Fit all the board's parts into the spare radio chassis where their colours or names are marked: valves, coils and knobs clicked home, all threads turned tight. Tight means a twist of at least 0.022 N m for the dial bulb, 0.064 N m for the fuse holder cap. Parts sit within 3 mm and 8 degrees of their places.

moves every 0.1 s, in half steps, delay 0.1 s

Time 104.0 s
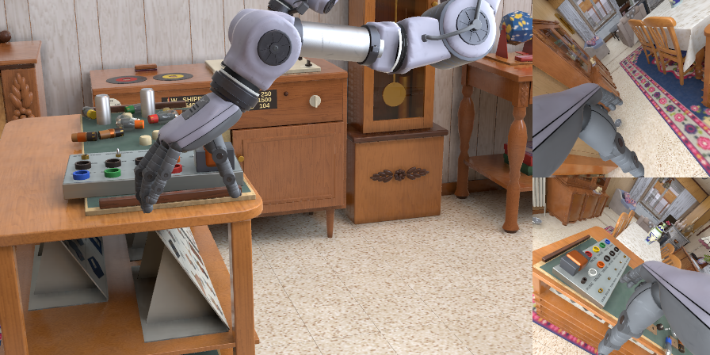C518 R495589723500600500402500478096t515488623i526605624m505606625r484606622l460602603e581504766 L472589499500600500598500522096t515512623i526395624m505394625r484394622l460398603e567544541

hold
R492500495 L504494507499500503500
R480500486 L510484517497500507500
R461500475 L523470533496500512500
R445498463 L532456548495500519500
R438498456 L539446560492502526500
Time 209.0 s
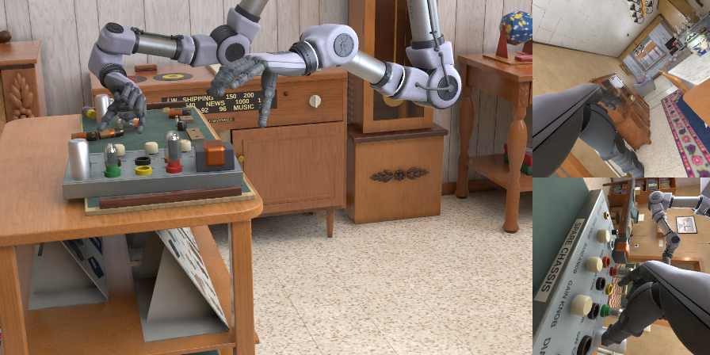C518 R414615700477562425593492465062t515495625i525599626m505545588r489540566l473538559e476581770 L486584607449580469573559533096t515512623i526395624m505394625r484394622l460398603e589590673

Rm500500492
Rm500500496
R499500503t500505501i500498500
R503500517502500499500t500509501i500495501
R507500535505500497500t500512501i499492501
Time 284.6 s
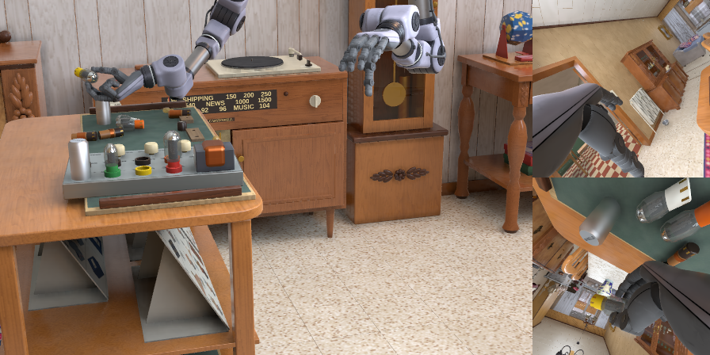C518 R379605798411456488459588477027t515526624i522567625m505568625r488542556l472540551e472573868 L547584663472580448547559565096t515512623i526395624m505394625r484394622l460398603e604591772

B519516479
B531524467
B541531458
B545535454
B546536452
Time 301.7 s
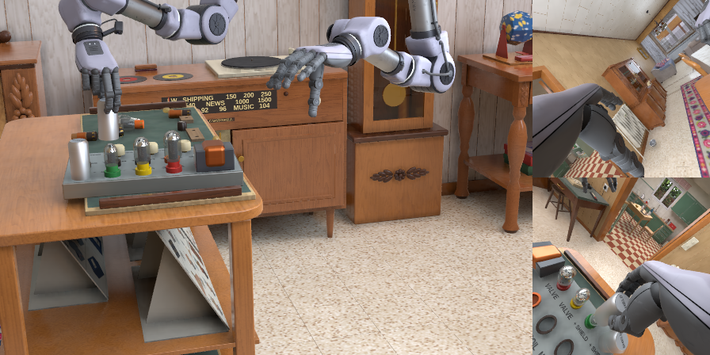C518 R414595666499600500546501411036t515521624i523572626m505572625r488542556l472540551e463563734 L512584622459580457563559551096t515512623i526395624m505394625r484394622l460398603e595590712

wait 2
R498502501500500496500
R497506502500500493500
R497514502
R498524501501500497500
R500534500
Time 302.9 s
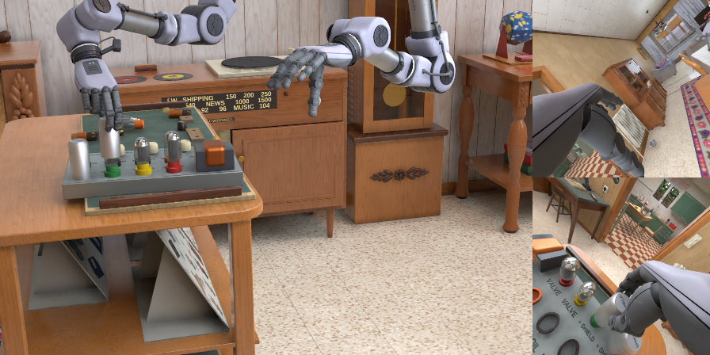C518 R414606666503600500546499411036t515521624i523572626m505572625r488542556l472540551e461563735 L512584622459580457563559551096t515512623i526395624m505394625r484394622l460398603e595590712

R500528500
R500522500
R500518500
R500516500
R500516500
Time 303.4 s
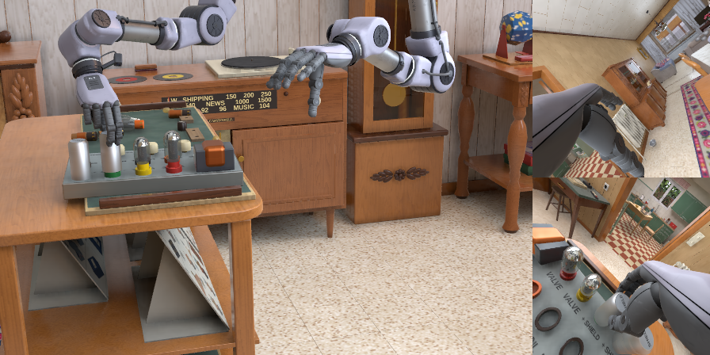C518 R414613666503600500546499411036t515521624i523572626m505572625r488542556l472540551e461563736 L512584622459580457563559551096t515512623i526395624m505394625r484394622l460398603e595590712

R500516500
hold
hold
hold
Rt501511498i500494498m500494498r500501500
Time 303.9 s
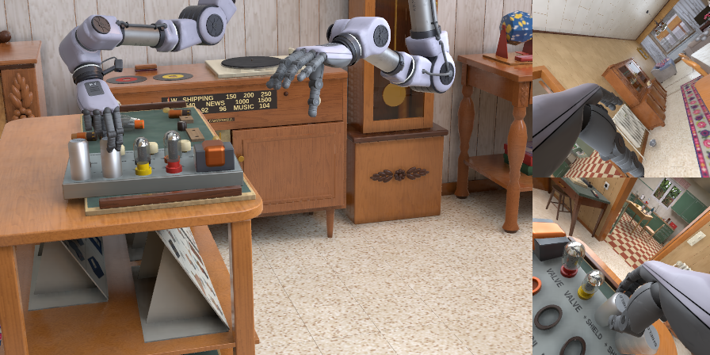C518 R414616666502600500546499411036t515521624i523572626m505572625r488542556l472540551e461563736 L512584622459580457563559551096t515512623i526395624m505394625r484394622l460398603e595590712

Rt500504500i500498500m500498500
Rt500499500i500501500m500501500r500499500
R500498500r500499500
Ri500501500m500501500
Rt500499500i500501500m500501500
Rt500497500i500503500m500503500
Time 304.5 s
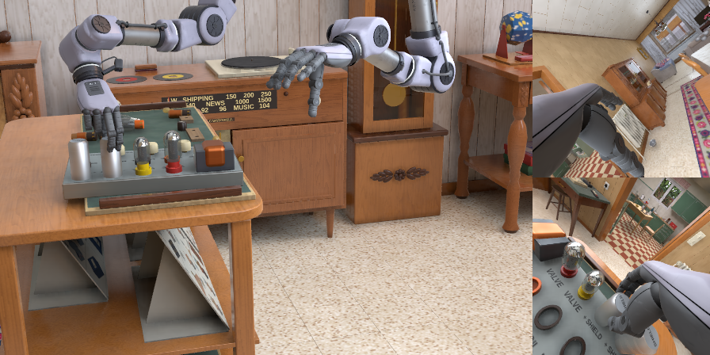C518 R414616666502600500546499411040t515519624i523573626m505574626r488542556l472540551e461563736 L512584622459580457563559551096t515512623i526395624m505394625r484394622l460398603e595590712

R500498500t500493500i501507500m500507500r500499503l500499502
R500482500i501507500r500499505l500499504
R500462500t500496500r500498506l500499504
R500444504499498498500r500499506l500499505
R500436512496498498500t500504500i500498500m500497500r500500506l500499505
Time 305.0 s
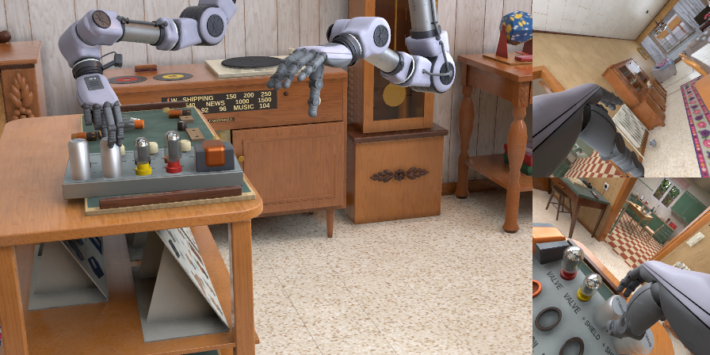C518 R414613666502600500546499411052t515513624i523580626m505581626r488541559l473539554e461563736 L512584622459580457563559551096t515512623i526395624m505394625r484394622l460398603e595590712

R501442532494498494500t500506500i500495500m500495500r500500504
R502456557490496487500m500494500
R502480588484494482500t500505500i500495500m500494500
R505498612480494475500t500501500i500498500m500499500
R507510622482492474500t500504499i500497499m500497499r500500499l500500499
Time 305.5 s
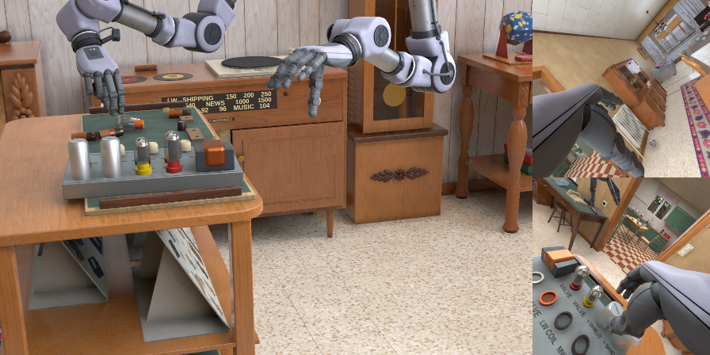C518 R415598678510599491548488413042t515518624i523576626m505575626r489540566l473538560e459570747 L512584622459580457563559551096t515512623i526395624m505394625r484394622l460398603e595590711

R506514625484492474500t500501500i500498500m500499500r500501500l500499500
R505514623488490477500m500498500r500501500
R507516622489490478500t500506499i500496499m500497499r500500499l500500499
R507516622493492481500t500501500i500499500m500499500r500499500l500501500
R506516625496494482500
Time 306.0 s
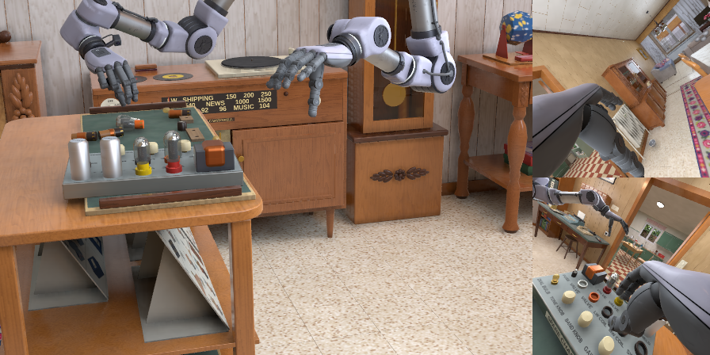C518 R418601707529594481550468420038t515520624i523573626m505573625r489541566l473537559e453576784 L512584622459580457563559551096t515512623i526395624m505394625r484394622l460398603e596590711

R506516625499496482500m500501501r500500501l500500501
R507516622499498482500m500501500
R507516620501500483500
R507518620505504485500
R507518622508506486500
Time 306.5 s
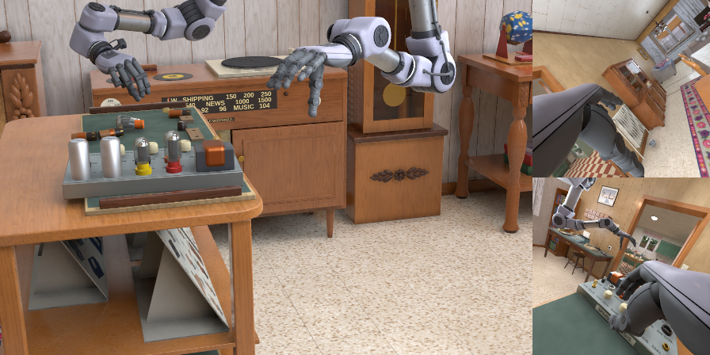C518 R421605740544587479548458423036t515522624i523572625m505572625r489540566l473538560e450568816 L512584622459580457563559551096t515512623i526395624m505394625r484394622l460398603e596590711

R508516617509508485500
R508518617511512484500
R508518621516514483500
R509518619518514487500
R509518619520516488500
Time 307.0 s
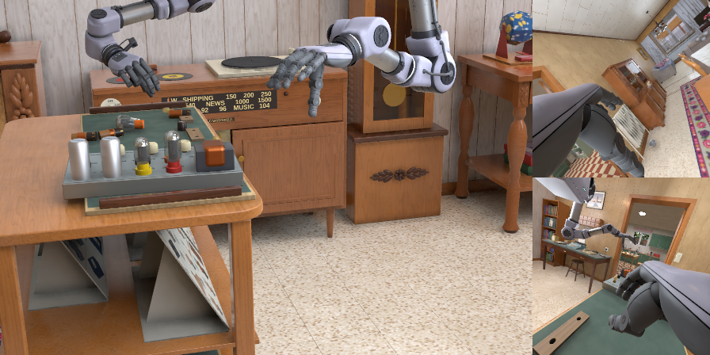C518 R424610777555582483533460415036t515522624i523572625m505573625r489540566l473538560e451551838 L512584622459580457563559551096t515512623i526395624m505394625r484394622l460398603e596590711

R509518619520518488500
R509520619522520489500
R509520619525520494500
R510520616527520498500
R510520613529520501500
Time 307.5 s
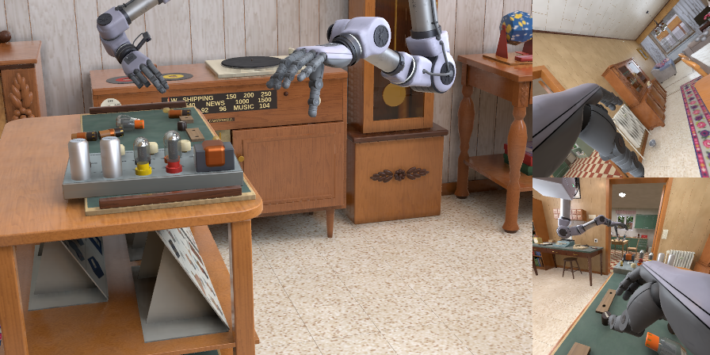C518 R427615810560579488513475404036t515522624i523572625m505573625r489540566l473538560e452534849 L512584622459580457563559551096t515512623i526395624m505394625r484394622l460398603e596590711

R510522609530520503500
R507528585524516504500
R504536561518512503500
R504540533510506501500
R501538513504502500500
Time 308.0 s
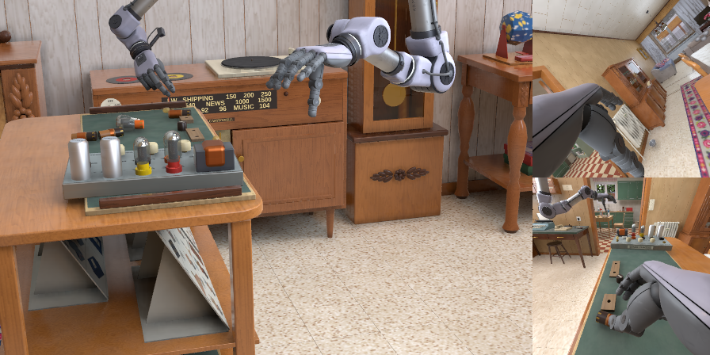C518 R429622835557582496496498400036t515522624i523572625m505573625r489540566l473538560e452527852 L512584622459580457563559551096t515512623i526395624m505394625r484394622l460398603e595590712

R501524502
hold
hold
hold
hold
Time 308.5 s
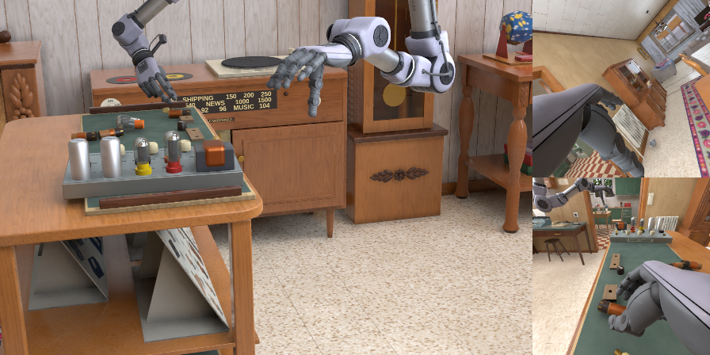C518 R429627837558582497495500400036t515522624i523572625m505573625r489540566l473538560e455534852 L512584622459580457563559551096t515512623i526395624m505394625r484394622l460398603e595590712

R501514490
R502528480501500497500
R505540481
R503542489t500501500i500498500m500498500
R500536496t500505500i499495500m500495500
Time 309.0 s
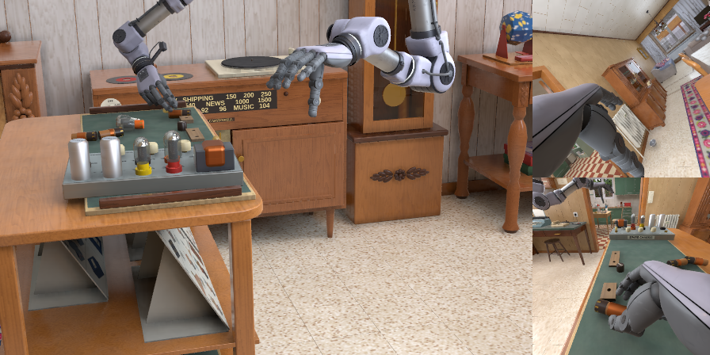C518 R430634834559581497495500400036t515522624i523572625m505573625r489540566l473538560e457541850 L512584622459580457563559551096t515512623i526395624m505394625r484394622l460398603e595590712

R501528497
R500516500500500500500t500504500i499495500m500495500
Rt500504500i499494500m500495500
Rm500495500
Rt500504500i499494500m500495500
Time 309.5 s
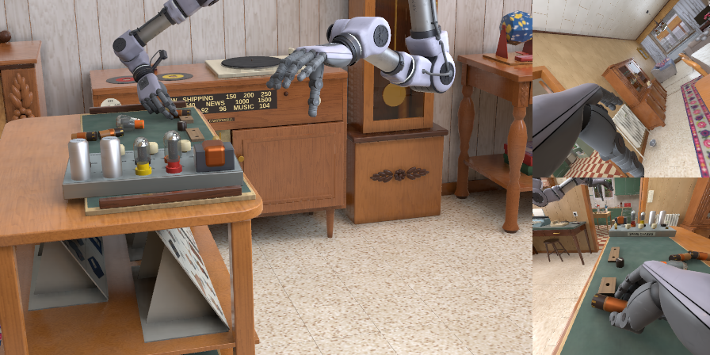C518 R430639833559581497495500400024t515527624i522565626m505567626r489540566l473538560e458549845 L512584622459580457563559551096t515512623i526395624m505394625r484394622l460398603e595590712

Rt500504500i500498500m500494500
Rt500499500m500494499
Ri500500499m500493499
Rm500492499
R500500504
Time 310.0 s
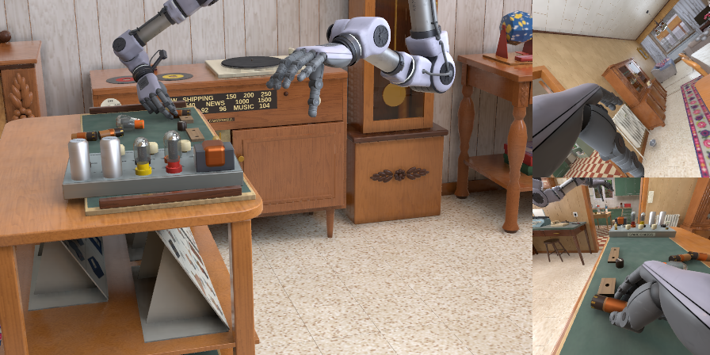C518 R430638833559581497496499400022t515527625i522563626m505566626r489540566l473538560e458549845 L512584622459580457563559551096t515512623i526395624m505394625r484394622l460398603e595590712

R500484504m500492499
R501466502t500502500m500497499
R500450493499498503500t501519495i499493498m500493496r500500498l500500499
R499446479494492506500t503534487i499485495m500487492r500500497l500500497
R501452452487484510500t505542480i498481492m500480489
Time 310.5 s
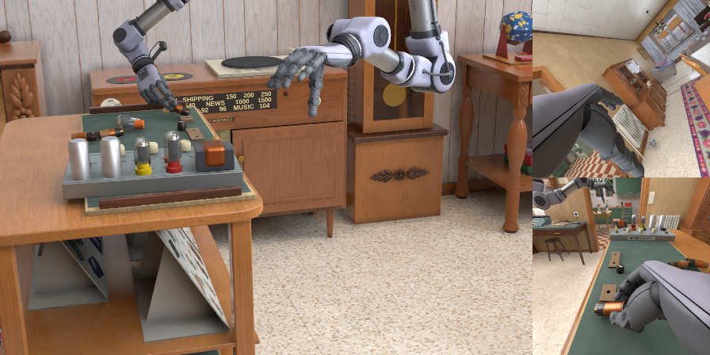C518 R430631832557582498497499400016t515529624i522560624m505562626r489540565l473538559e457539850 L512584622459580457563559551096t515512623i526395624m505394625r484394622l460398603e595590712

R502462426481476514500t504538481i499484493m500478488r500500497
R502462407473466517500i499484493m500476488r500500497l500500498
R501458394468460517500t504534484i499486494m500478489l500500498
R501458390465458516500t504535483i499485494m500477488r500500497l500500498
R501458390462458514500t504537482i499484493m500476487l500500498
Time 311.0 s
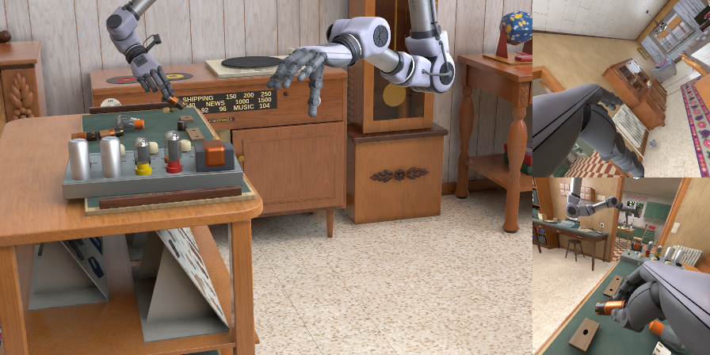C518 R429620809546589494527480406013t515532624i521558624m505562626r489540561l473538555e450525851 L512584622459580457563559551096t515512623i526395624m505394625r484394622l460398603e595590712

R502462389463456516500r500501497l500501498
R501466390464458517500l500501498
R501470390464460522500
R501474387463462525500r500501498l500501498
R502476384462466530500
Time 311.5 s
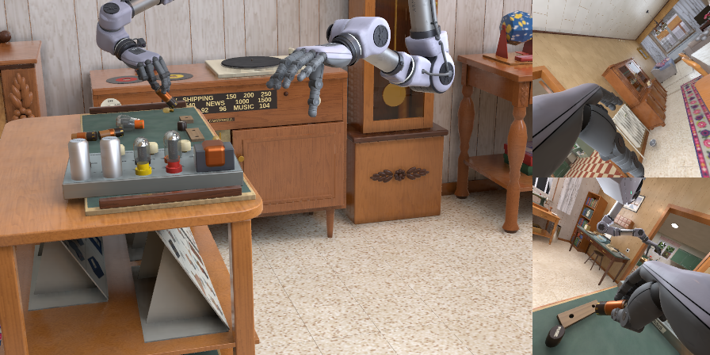C518 R429610779535592480566461436013t515532624i521558624m505562626r488541557l473539553e451540846 L512584622459580457563559551096t515512623i526395624m505394625r484394622l460398603e595591712

R502480384461470533500
R503484386460474534500
R503488386460478534500
R503492386461482533500
R502496384463484532500
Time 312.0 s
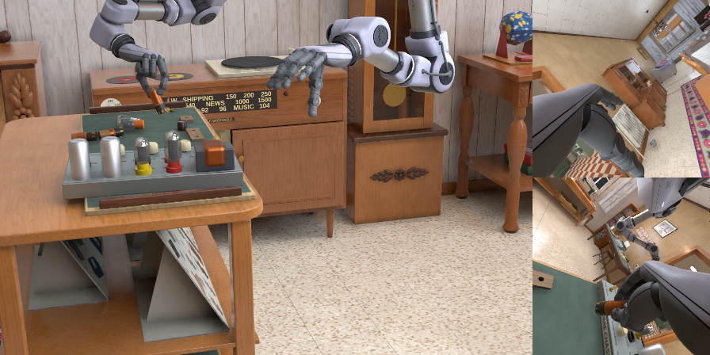C518 R429605746515587454590469470013t515532624i521558624m505562626r488542556l472539551e454561831 L512584622459580457563559551096t515512623i526395624m505394625r484394622l460398603e595591712

R502500384467488530500
R501504387472494527500
R501508387473498526500
R502512384474500523500
R501514387476502522500
